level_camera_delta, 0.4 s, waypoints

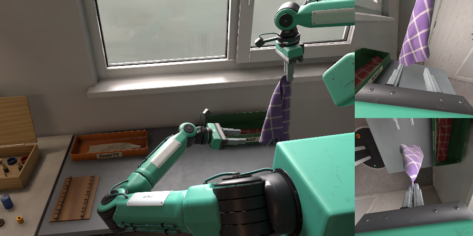R 365 428 937, 17 98 2, -9 0 100, 2. L 209 660 919, 97 18 14, 14 1 -99, 50. Base. Camera 829, -2 52 85, 100 4 0

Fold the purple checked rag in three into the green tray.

R505501501503500479499 L500500500 B500500500
